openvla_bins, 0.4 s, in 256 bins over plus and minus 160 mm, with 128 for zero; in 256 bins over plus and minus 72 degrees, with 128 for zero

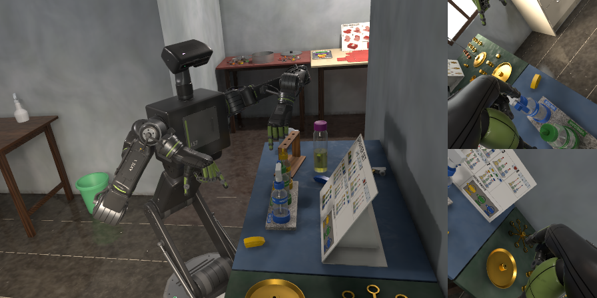R -51 114 1076, 23 95 20, 97 -20 -17, 72, tips 15 -12 123, 15 105 124, 6 44 74, -10 40 66, -22 39 59. L 198 -28 1378, 12 90 41, 53 -41 75, 64, tips 15 7 125, 15 -100 125, 6 -44 74, -10 -40 66, -22 -39 59. Base. Camera 1642, -11 -90 -41

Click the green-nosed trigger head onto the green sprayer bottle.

70 125 132 150 149 145 191 128 128 128 128 128 128 128 128 128 128 128 128 128 128 128 127 128 128 128 128 128 168 128 128 128 128 128 128 128 128 128 128 128 128 128 128 128 128 128 128
